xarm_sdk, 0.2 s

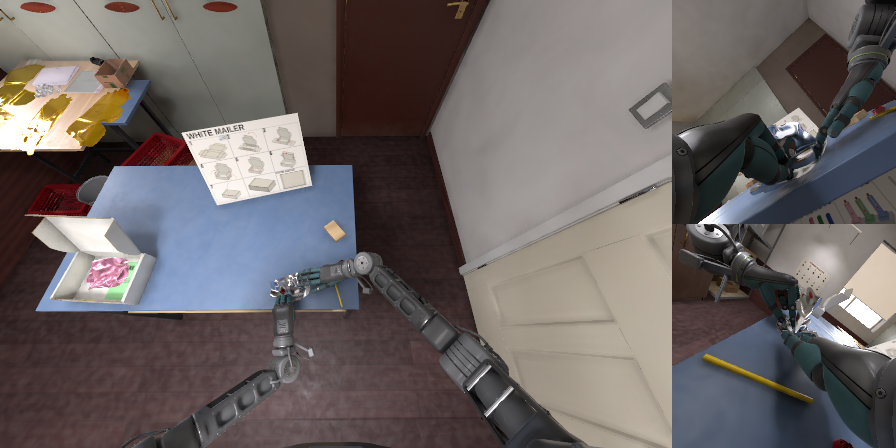R 401 36 747, -1 21 -98, -7 98 21, 30, tips 56 104 75, 27 143 97, 4 154 102, -17 145 97. L 350 165 800, 81 10 -58, -57 -6 -82, 0, tips 14 -38 125, 17 -51 126, 6 -45 65, -10 -42 57. Base. Head 0 64. Camera 222 0 1621, 44 0 -90, 0 -100 0
right.set_servo_cartesian([401.2, 36.4, 746.8, 168.0, 0.1, -175.9])
right.set_gripper_position(264)
right.move_thumb(55.6, 103.8, 74.7)
right.move_index(26.7, 143.2, 97.1)
right.move_middle(4.3, 154.0, 101.8)
right.move_ring(-17.2, 144.8, 97.1)
left.set_servo_cartesian([349.8, 164.8, 799.9, -125.2, 0.6, -83.4])
left.set_gripper_position(0)
left.move_thumb(14.2, -38.4, 125.5)
left.move_index(16.9, -51.2, 125.6)
left.move_middle(6.4, -44.6, 64.6)
left.move_ring(-10.0, -42.3, 57.4)
base.move(0.0, 0.0, 0.0)
head.move(-0.1, 63.9)

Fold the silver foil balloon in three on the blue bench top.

right.set_servo_cartesian([399.2, 34.2, 742.5, 169.7, -0.4, -175.9])
right.set_gripper_position(130)
right.move_thumb(55.6, 104.0, 74.8)
right.move_index(26.8, 143.5, 96.4)
right.move_middle(4.3, 143.9, 111.3)
right.move_ring(-17.2, 144.7, 97.2)
left.set_servo_cartesian([349.7, 165.6, 794.3, -125.6, 0.6, -83.3])
left.move_thumb(15.6, -51.0, 121.6)
left.move_index(18.5, -41.9, 122.2)
left.move_ring(-10.0, -42.4, 57.4)
base.move(0.0, 0.2, 0.0)
